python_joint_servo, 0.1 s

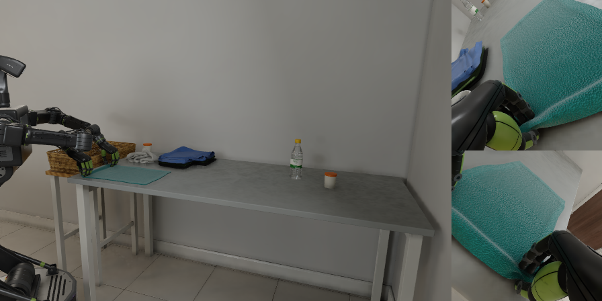R joints 77 -15 -99 99 -129 116 -37, 334 125 816, 6 5 -100, 86 -51 3, 15, tips 15 31 125, 21 60 125, 5 61 124, -12 59 122, -28 62 109. L joints 82 72 -99 112 73 -39 9, 464 272 816, 3 3 -100, -81 59 -1, 15, tips 15 -30 124, 21 -60 125, 4 -60 125, -12 -61 121, -28 -60 109. Torso joints 343. Base. Camera 391 -1703 1314, 37 91 -21, 93 -37 2
right.servo_j([1.347, -0.265, -1.733, 1.724, -2.251, 2.017, -0.654])
right.gripper.move(0.015)
right.move_thumb(0.015, 0.031, 0.125)
right.move_index(0.021, 0.060, 0.125)
right.move_middle(0.005, 0.061, 0.124)
right.move_ring(-0.012, 0.059, 0.122)
right.move_little(-0.028, 0.062, 0.109)
left.servo_j([1.440, 1.251, -1.719, 1.961, 1.281, -0.688, 0.164])
left.gripper.move(0.015)
left.move_thumb(0.015, -0.030, 0.124)
left.move_index(0.021, -0.060, 0.125)
left.move_middle(0.004, -0.060, 0.125)
left.move_ring(-0.012, -0.061, 0.121)
left.move_little(-0.028, -0.060, 0.109)
torso.move(0.343)
base.move(0.000, 0.000, 0.000)

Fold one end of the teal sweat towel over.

right.servo_j([1.343, -0.253, -1.741, 1.722, -2.252, 1.997, -0.662])
right.gripper.move(0.006)
right.move_thumb(0.015, 0.036, 0.124)
right.move_index(0.021, 0.055, 0.125)
right.move_middle(0.004, 0.058, 0.125)
right.move_ring(-0.012, 0.053, 0.122)
right.move_little(-0.028, 0.056, 0.109)
left.servo_j([1.435, 1.236, -1.721, 1.947, 1.278, -0.691, 0.167])
left.gripper.move(0.008)
left.move_thumb(0.015, -0.035, 0.124)
left.move_index(0.021, -0.057, 0.125)
left.move_middle(0.004, -0.056, 0.126)
left.move_ring(-0.012, -0.057, 0.121)
left.move_little(-0.028, -0.056, 0.109)
